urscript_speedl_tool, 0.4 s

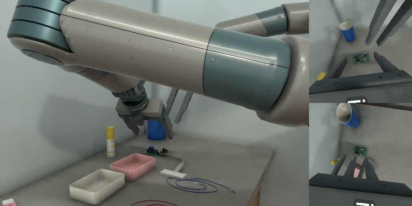R 57 199 922, -34 93 10, 87 36 -33, 30. L -3 251 914, 26 68 68, 94 0 -35, 106. Camera 329, 0 17 99, 100 0 0

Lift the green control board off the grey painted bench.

speedl(in_tool([0.000, 0.015, 0.041, 0.00, 0.00, 0.00]), a=5) # right
rq_move(195) # right
speedl(in_tool([-0.032, -0.002, 0.029, 0.00, 0.00, 0.00]), a=5) # left
rq_move(44) # left
